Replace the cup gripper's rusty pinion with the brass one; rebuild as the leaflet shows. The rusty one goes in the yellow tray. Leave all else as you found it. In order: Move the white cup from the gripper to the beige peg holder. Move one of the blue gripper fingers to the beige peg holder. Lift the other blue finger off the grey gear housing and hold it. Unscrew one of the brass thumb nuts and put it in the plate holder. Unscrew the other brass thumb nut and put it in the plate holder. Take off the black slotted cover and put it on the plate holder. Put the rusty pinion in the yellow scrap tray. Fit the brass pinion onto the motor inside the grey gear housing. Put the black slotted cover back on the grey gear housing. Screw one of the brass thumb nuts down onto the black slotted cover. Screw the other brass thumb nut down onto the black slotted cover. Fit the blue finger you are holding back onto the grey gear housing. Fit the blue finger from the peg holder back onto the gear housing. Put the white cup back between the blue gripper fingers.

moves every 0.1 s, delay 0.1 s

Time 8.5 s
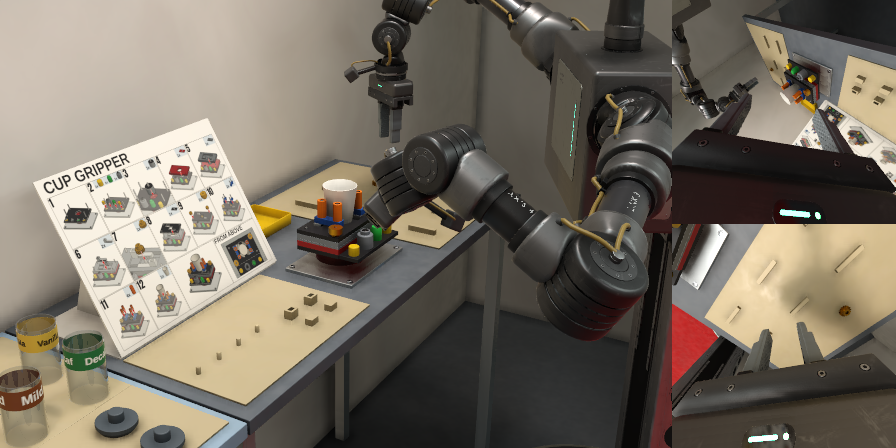C522 R524642711500600500457500590036e557555761 L519624580505545589426562473086e569618487

L493489546501515510500e452494530
L493490546500515510500e456488531
L494491546499514510500e458481531
L494492546498515510500e457480537
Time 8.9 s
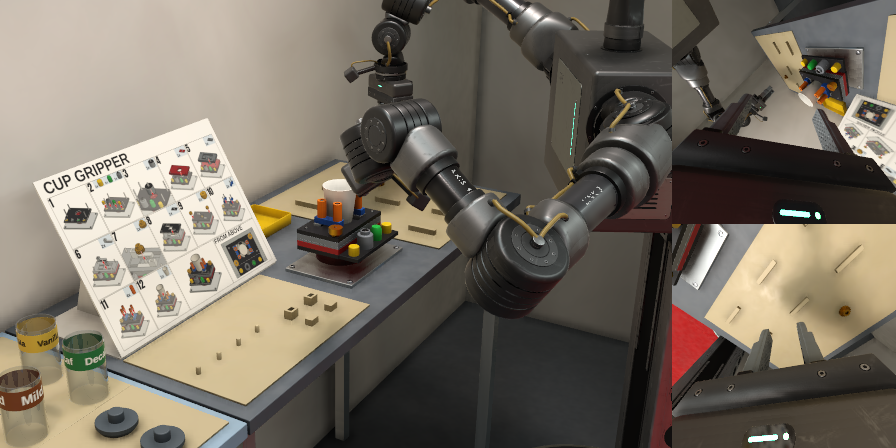C522 R524642711500600500457500590036e557555761 L516620598519546587415552491086e550617500

L494495546497515510500e461475538
L494497545496515510500e465471540
L495500543495514511500e469469540
L495501541494513511500e472468542
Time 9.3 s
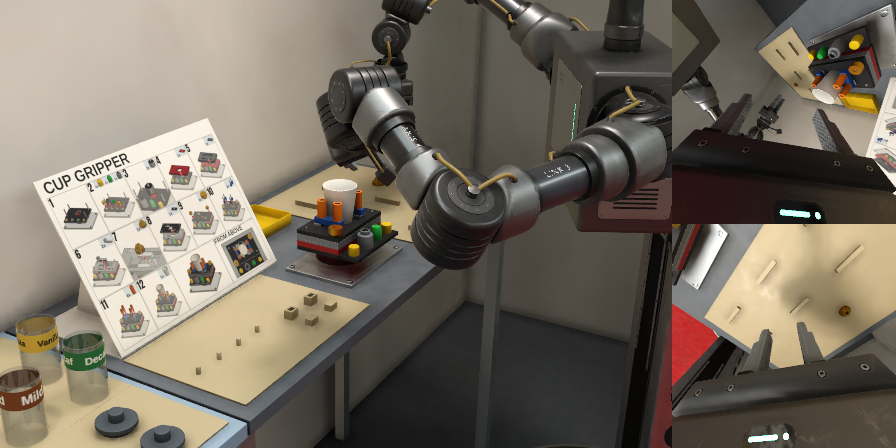C522 R524642711500600500457500590036e557555761 L514619616530553580409540508086e533608515

L495504540493513511500e475465544
L495505538492513511500e479461544
L495506535492513511500e483463544
L494506532491512511500e487462546
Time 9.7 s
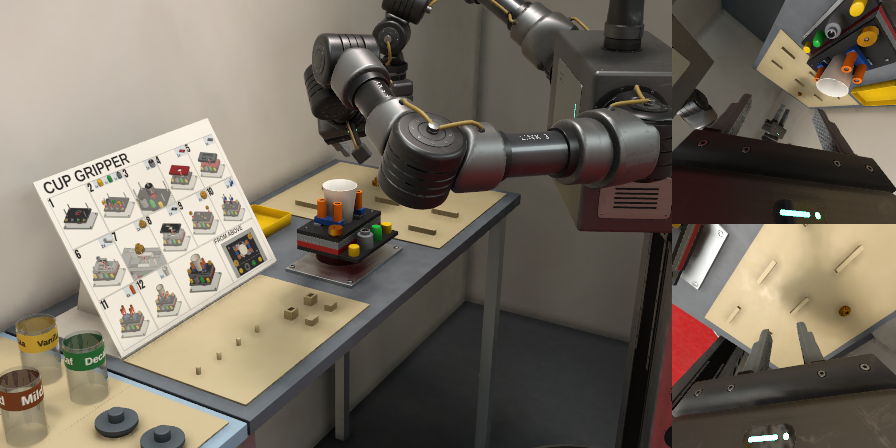C522 R524642711500600500457500590036e557555761 L511620632535565568406527522086e523594532

L494507528490511511500e492461545
L493507526490511512500e496461545
L493509523489510512500
L492509521488510512500e502467548
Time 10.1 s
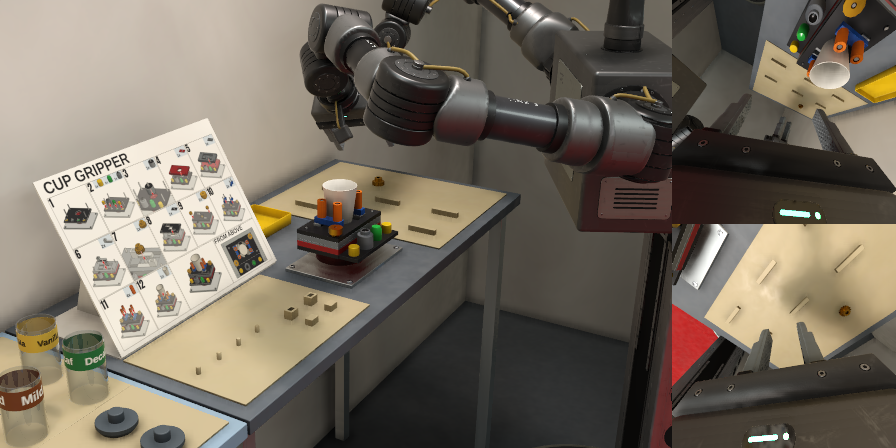C522 R524642711500600500457500590036e557555761 L509623643534578553408517535086e519579551

L491510517488509512500e506466546
L490510514488508512500e508469545
L490510510487507512500e511472542
L490511507487507512500e513474542
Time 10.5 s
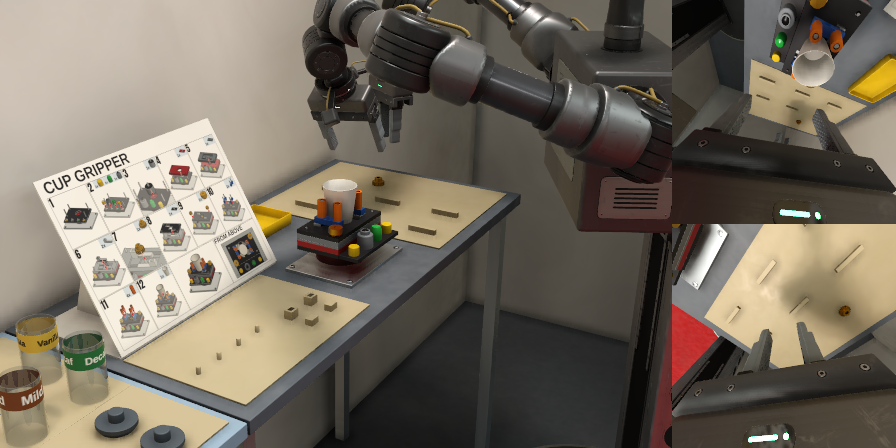C522 R524642711500600500457500590036e557555761 L505627650526590535410509544086e520566569

L489511504486506512500e514477540
L489511501486505512500
L488512497486504513500
L489512494486504512500
